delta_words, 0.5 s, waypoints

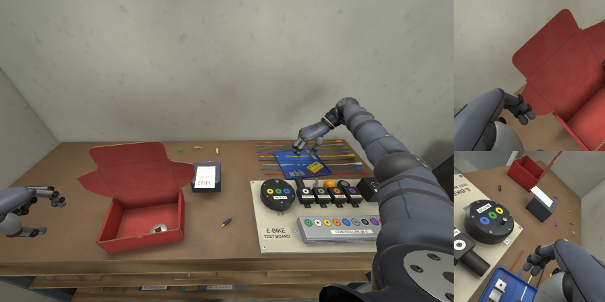R 329 476 553, -2 100 0, -99 -2 -11, 43, tips 15 18 125, 24 75 125, 6 76 125, -10 40 66, -22 39 59. L -415 376 211, 1 97 26, -5 26 -96, 44, tips 15 -17 124, 23 -76 125, 6 -77 126, -10 -40 67, -22 -39 59. Base. Head -22 40. Camera 1427, 0 64 77, 100 0 0

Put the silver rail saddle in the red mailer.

R left 2 down 108 near 6 tipright 1 close 1t500500500i500500501m500500500r500500500l500500500 L near 1 open 1t500500500i500500500m500500500r500500499l500500500 B500500500
